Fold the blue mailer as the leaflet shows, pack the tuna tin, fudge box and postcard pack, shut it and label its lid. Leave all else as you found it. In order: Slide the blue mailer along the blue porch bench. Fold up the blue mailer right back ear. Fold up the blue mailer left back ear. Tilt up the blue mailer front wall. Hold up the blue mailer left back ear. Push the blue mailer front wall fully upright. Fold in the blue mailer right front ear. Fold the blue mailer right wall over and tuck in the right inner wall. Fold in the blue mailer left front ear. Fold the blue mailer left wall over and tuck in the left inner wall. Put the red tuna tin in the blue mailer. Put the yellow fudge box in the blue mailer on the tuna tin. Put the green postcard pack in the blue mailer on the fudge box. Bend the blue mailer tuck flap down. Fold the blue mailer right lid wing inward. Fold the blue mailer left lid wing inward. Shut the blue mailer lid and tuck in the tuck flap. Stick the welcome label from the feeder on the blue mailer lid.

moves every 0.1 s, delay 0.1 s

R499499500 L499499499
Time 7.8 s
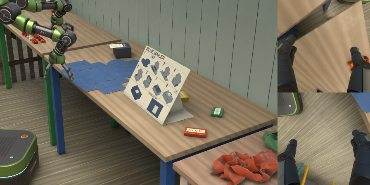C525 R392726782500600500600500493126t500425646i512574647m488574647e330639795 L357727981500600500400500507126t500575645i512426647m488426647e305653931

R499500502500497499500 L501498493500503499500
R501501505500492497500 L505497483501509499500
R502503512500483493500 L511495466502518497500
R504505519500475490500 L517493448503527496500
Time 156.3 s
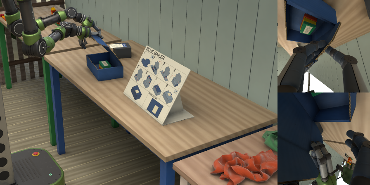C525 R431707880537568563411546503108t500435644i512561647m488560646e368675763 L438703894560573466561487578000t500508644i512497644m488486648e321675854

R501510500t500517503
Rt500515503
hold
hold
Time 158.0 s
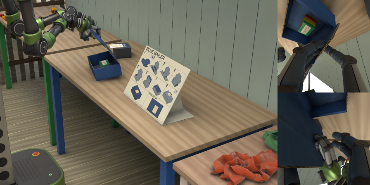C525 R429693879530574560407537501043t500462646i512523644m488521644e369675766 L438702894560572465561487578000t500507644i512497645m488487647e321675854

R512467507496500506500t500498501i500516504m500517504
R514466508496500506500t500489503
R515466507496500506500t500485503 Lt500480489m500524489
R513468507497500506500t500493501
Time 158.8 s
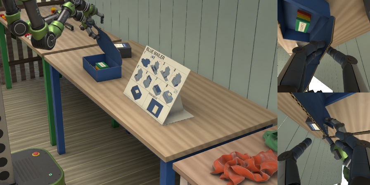C525 R437675883521581555403526499056t500462646i512536647m488535647e377671780 L439702895560572466560487579000t500508644i512497644m488491648e321675854

hold
hold
hold
R502504501500501500500 L502500501500501500500
R503508503500502500500 L504500503500502500500
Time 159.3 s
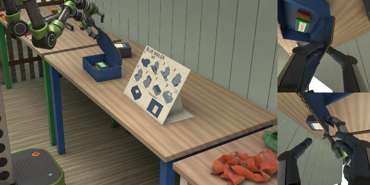C525 R437675884521581555403526499055t500463646i512536647m488535647e377671780 L439702895560573466560487579000t500508644i512497644m488491648e322674854

R503512504500503500500 L506500505500503499500
R500514503500503500500 L507500505500503499500
R493514499500502499500 L505499504
R485513493501501498500
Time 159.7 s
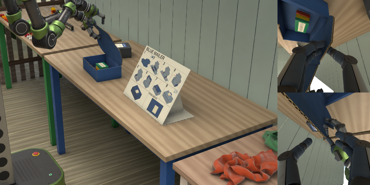C525 R438679885522581554403526502055t500463646i512536647m488535647e376671781 L441702896559573464563487577000t500508644i512496644m488491647e324674856

R477515488502501497500
R473518485503500495500
R474523486503500494500
R477529487503500494500
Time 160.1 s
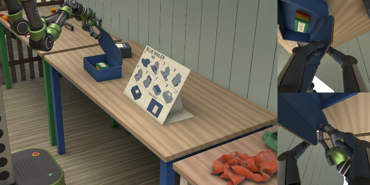C525 R431684882526579556404529503056t500462646i512536647m488535647e371673773 L441702896559573464563487577000t500508644i512496644m488490648e325674856

R483534491503500494500
R489538493503500494500
R496541497503500494500t500503499 L500497500m500524488
R503542500503500495500
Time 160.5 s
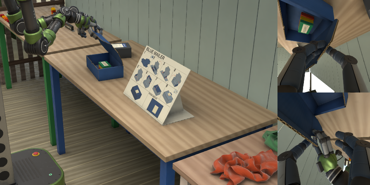C525 R426694879532574559407537504057t500461646i512536647m488535647e368675765 L441703896559573464563487576000t500508644i512497644m488489648e325674857

R509541503503500496500t500503500
R515537506502500496500t500503500
R517530507502500497500
R517522508
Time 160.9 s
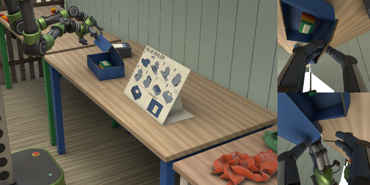C525 R429705881537570561410543505054t500465645i512536647m488535647e368675765 L441702897559572464563486577000t500508644i512497644m488490648e325674857

R512513505501500499500
R507507503
Rt500497501
hold
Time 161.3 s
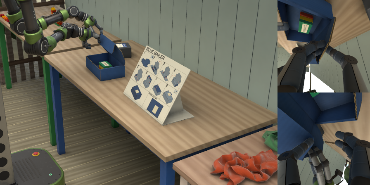C525 R433710883538569562410544506051t500467645i512536647m488535647e369675767 L441702897559572464563487577000t500508644i512497644m488491648e325674857

Rt500496502
Rt500496501
Rt500496501
R501499499
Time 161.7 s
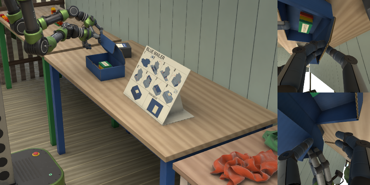C525 R433710883538569562410544506053t500465646i512536647m488535647e369675767 L441702897559572464563487577000t500508644i512496644m488491647e325674857

R499499498t500503500i500495500m500496500 Lt500484492i500511495m500516492
R490498496499500502500t500505500m500495500 L498502498t500494498i500504499m500506498
R479497491498499504500t500505500i500495500m500495500 L499504499t500501500i500499500m500499500
R466498481498499506500t500505500i500494500m500495500 L502504502500499499500t500502500i500498500m500498500
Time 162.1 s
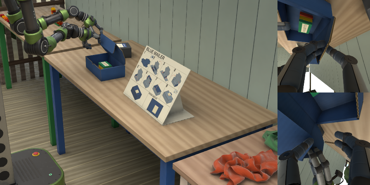C525 R431710882537569561410543506046t500469646i512532647m488532647e368675766 L441702897559572464563487577000t500509645i512496645m488490648e325674857

R462501470499499509500t500501500i500499500m500499500 L504502506500497498500t500502499i500497499m500497499
R484511456500500514500t500506499i500495499m500495499 L506501509500496498500t500503499i500496500m500496499
R515518447502500519500t500512497i500491498m500490498 L507500511500496497500t500505500i500493501m500495499
R540518438502500521500t500514496i500489497m500489497 L506503513500497497500t500505501i500493502m500497499
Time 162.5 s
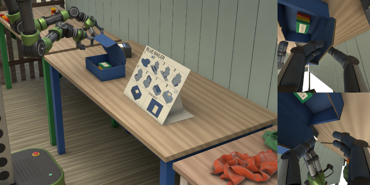C525 R422711872529574561406533504037t500474645i512528647m488528646e365676754 L443703899561571466560486579006t500512644i512493644m488486647e326673857

R549511434501500520500t500497501i500500501m500500501 L504506515499498496500t500502502i500494502m500499500
R549499431500500516500i500504501 L499511515497499495500t500501501m500501500
R547489430499500512500 L496512515497500494500
R546481431499499507500 L494513514497501495500m500502499
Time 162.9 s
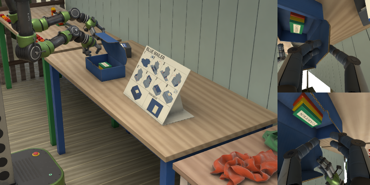C525 R437715851512578562401512505032t500475645i512524646m488524647e361676747 L444706904565568466558485580014t500516645i512486646m488483647e326673859

R547476434500499504500m500501500 L495511513497501495500i500499500m500503499
R551473438503498500500t500499500 L497507509
R556472444506498497500
R564474455511497493500 L499501501
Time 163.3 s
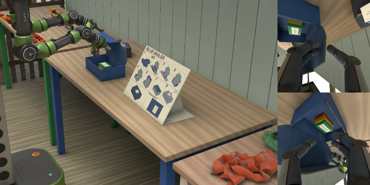C525 R453708830507577563400507503035t500473646i512526646m488526647e360676748 L443709908568563463558484580014t500516645i512485646m488484647e327672861

R569478469515497490500 Lm500502499
R563490490516497491500
R550501509514498492500 Lm500502499
R532512523509499495500
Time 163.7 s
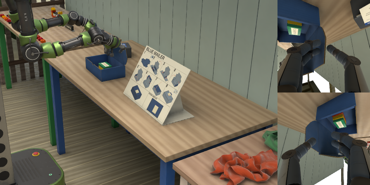C525 R474702821511566574401515501036t500473646i512526646m488526647e371676753 L443709908568563463558484580014t500516645i512485646m488485646e327673861

R517518529505500497500 Lm500502500
R507519528
R503517524
R501511515 Lm500501500
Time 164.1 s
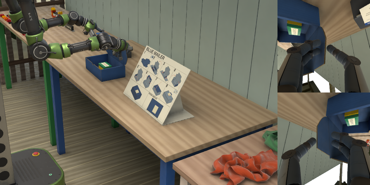C525 R481707830513561578402518502036t500473646i512526646m488526647e376675755 L443709908568563463558484580014t500516645i512485646m488486646e326673861

hold
R499501502
hold
hold
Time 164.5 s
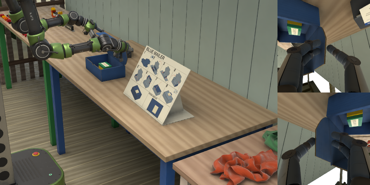C525 R481709833513561578402518502036t500473646i512526646m488526647e377675756 L443709908568563463558484580014t500516645i512485646m488486647e327673861

hold
Lm500500499
R499499500 Lm500500499
Lm500499500
R498499500
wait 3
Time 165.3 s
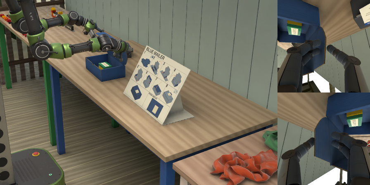C525 R481709833513561578402518502036t500473646i512526646m488526647e377675756 L443709908568563463558484580014t500516645i512485646m488485646e327673861

R503499498t500505500i500496500m500495500 L501500493500496498500t500496500i500504500m500504500
R506499496m500494500 L501500488501494496500t500495500i500505500
R505499496501499500500t500505500i500496500 L499501489501494496500m500499500
R500500496t500505500i500496500m500494500 L495500495t500495500i500505500m500498500
R495501496t500505500i500496500m500494500 L493500498t500495500i500505500
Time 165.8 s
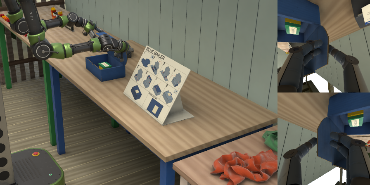C525 R483709832513561579402518501026t500478646i512522646m488520647e378675756 L443709905572561467553482583007t500512645i512490647m488486647e324674858

R493501496t500505500i500496500m500494500 L492501498t500495500i500505500
R491501496t500505500i500496500m500494500 L491502495t500496498i500503499m500503499
R489501497t500505500i500496500m500494500 L490502493t500488493i500509495m500511496
R487502497500499501500t500505500i500496500m500494500 L490502492500501500500t500480488i500516491m500518493
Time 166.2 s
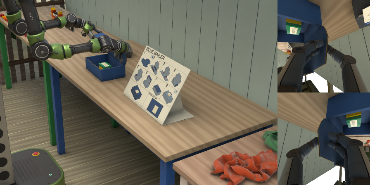C525 R481710831512560579402518501014t500484646i512517646m488514647e376676755 L441710904573561468552482583002t500508645i512493647m488485646e321674856

R486502498499499502500t500505500i500496501m500494500 L491501490499501501500t500478487i500517491m500519492
R487502499500504504500t500500499i500496500m500494499 L493501490496495502500i500517491
R487501501501512506500i500495500m500500499 L495500489494488502500
R487500504502519509500t500500499i500494499 L497500487491481503500m500516493
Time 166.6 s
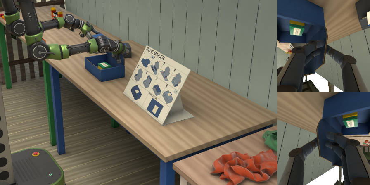C525 R477711831512561578401516503008t500485646i512513647m488508647e372676754 L438711902572561468551484584000t500506644i512494646m488488646e318675853

R486500505503524510500i500495500 L498499485490476503500
R487498507503527510500t500501500i500495500 L499498485489473503500
R487498507503528510500i500495500 L500497485490471502500
R488497509503529510500t500510496i500495497m500494498 L502496485490470502500
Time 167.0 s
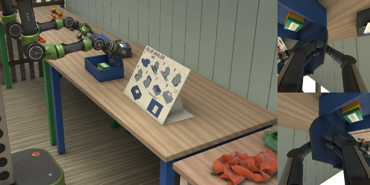C525 R473711832525561575404504528009t500483646i512507647m488510646e367676752 L437711898576561480529496596000t500506644i512494645m488488646e314676849

R489497510504529510500t500520491i500489494m500487495 L503496485490470502500
R490497513504530509500t500528485i500485491m500482491 L506495485490470502500
R490496514504530508500t500525487 L507495485491470501500
R490496515505529506500t500521489i500491495m500482491 L507496485492471499500
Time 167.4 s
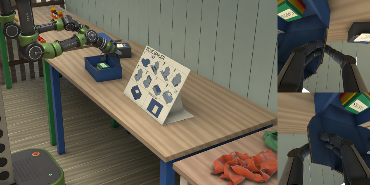C525 R470711835541562567418493557000t500488644i512499642m488508645e367676753 L438711893578562498496508600000t500506644i512493646m488490645e315676847

R488498513506528504500 L505498484494472496500t500480489i500519490m500513494
R486503509509523497500m500483492 L500503484498477491500
R483507505511518491500i500490495 L495507484503482485500
R482513500513512485500 L490512485507488481500i500521489
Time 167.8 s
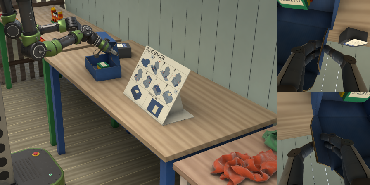C525 R467711838558559556439486578000t500488644i512500643m488506645e367676754 L440711890579559518468515594000t500506643i512492646m488491645e316676846

R481515497514507481500 L487514486510493478500
R482518496514504479500 L487517487511497478500
R484521495513501479500 L487519489512499477500
R486524495512499479500t500520490i500488493 L489521490512501478500
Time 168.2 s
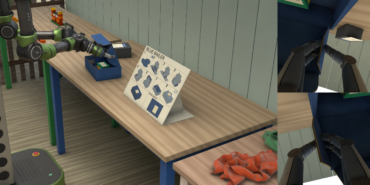C525 R462714837574536557443487581000t500488643i512500643m488506645e363676749 L436715886588537531462513592000t500506644i512492646m488492645e309676845

R487528493510498479500 L489523491513502479500t500481489i500523488m500510495
R487530493509497481500t500521489i500490495 L489526492512504482500t500479487i500519490m500513493
R488528494507497484500 L489526492511504486500
R490522497504497490500 L492521494507504491500
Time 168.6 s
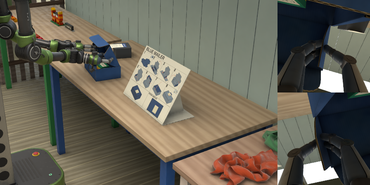C525 R460719836579510561440491579000t500488644i512500643m488505645e364676750 L434719885594510533466509593000t500506643i512492646m488492645e310676845

R493516499
hold
L495512497
hold
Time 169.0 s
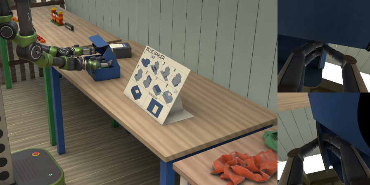C525 R459721835578502562438494578000t500487644i512500643m488504645e364676751 L433721884595502532468508595000t500506643i512492647m488492645e311676845

hold
Lt500482490i500513494m500516492
Rt500516493i500493496m500490495 Lt500487494i500509496m500512495
R495508499499499503500t500505498i500498499m500497499 L498502499499501503500t500496498i500503499m500503499
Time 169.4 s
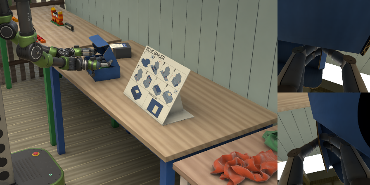C525 R459721835578502562438494578000t500487644i512500643m488504645e364676751 L432722884595503531469507595000t500504643i512496645m488490645e311676845

R496505500498500504500t500499500i500501500m500501500 L499500500499501504500t500501500i500499500m500499500
R498498501498500504500t500499499i500503500m500503500 L501496501497502507500t500502500i500498500m500498500
R499494501498501504500t500499499i500504500m500504500 L502491502496502508500t500504500i500496500m500497499
R498491502497501506500 L504486502494503512500i500496500
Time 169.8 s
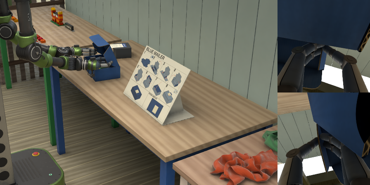C525 R459721835578506562438493578004t500483645i512502643m488506645e363677750 L433722884595510530470508595000t500507643i512494645m488488646e308677845

R497489503496502509500 L504483502493504515500t500503500
R495487504494503513500 L505483502492506518500i500498500m500501500
R494487506492503515500 L505483503492506518500
R493486507492504517500t500503499 L506483503492506518500t500499499
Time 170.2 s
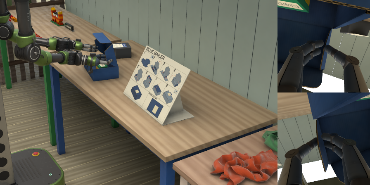C525 R458718836578519559442490581007t500482644i512504643m488508645e362676748 L434717885593529523473510596005t500511643i512491645m488487645e305676844

R493486507492504517500 L505485502493506516500
R493486507492504517500 L503490501t500498499
R493488506493503515500t500504499
R494491505495501510500 L500498499499501502500t500498499
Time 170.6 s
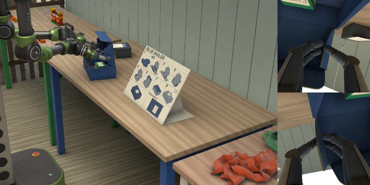C525 R456714838575539553447487584006t500482644i512504643m488508645e363676749 L436714886589543516476513596004t500511643i512491645m488488645e306676844

hold
Lt500497499
Rt500503499
Lt500497499
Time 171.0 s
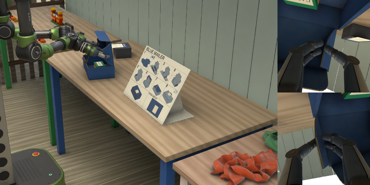C525 R455713839574543552448487584005t500483644i512504643m488508645e363676749 L436713886589544516476513596003t500510643i512491645m488488645e306676844

hold
R500500499499499500500t500498500i500508501m500507501 L498500501500501500500t500503500i500494500m500496500
R500499497496493500500t500490500i500517502m500514501 L495500506501505502500t500513502i500487501m500489501
R500499494492486500500t500488501i500517503m500514502 L491501512502511504500t500517502i500487501
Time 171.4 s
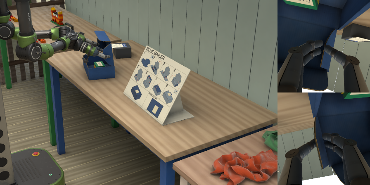C525 R455713839573544553447488584015t500479644i512510644m488513645e363676749 L435714886589544515477513597011t500513643i512486645m488484645e306676844

R501500492490480500500t500489501i500513502m500510501 L489501518503516505500t500517502i500491501m500492501
R502500491489478500500t500492501 L489501522504519506500t500512502
R503499491489478500500t500497500i500504501 L490500524504521506500t500508501
R504499492489478499500t500502500 L492500526505521507500t500503501i500499500
